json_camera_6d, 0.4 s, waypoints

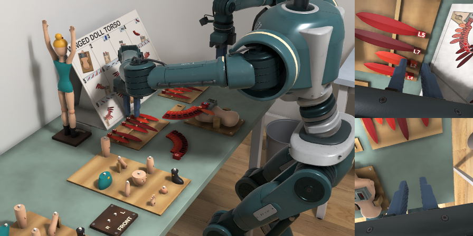R 155 -198 1867, -1 86 51, 48 -44 76, 22. L -152 -20 1775, 0 86 51, -88 -24 42, 26. Base. Camera 909, 1 -86 -50
{"right": {"position": [0.155, -0.198, 1.867], "rotation": [-0.879, -0.247, 0.407, 0.476, -0.442, 0.760], "gripper": 0.022}, "left": {"position": [-0.152, -0.020, 1.775], "rotation": [-0.482, 0.445, -0.755, -0.876, -0.242, 0.417], "gripper": 0.026}, "base": [0.000, 0.000, 0.000]}

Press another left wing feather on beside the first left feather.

{"right": {"position": [0.155, -0.198, 1.867], "rotation": [-0.879, -0.247, 0.407, 0.476, -0.442, 0.760], "gripper": 0.022}, "left": {"position": [-0.151, -0.016, 1.777], "rotation": [-0.482, 0.442, -0.756, -0.876, -0.249, 0.413], "gripper": 0.026}, "base": [0.000, 0.000, 0.000]}
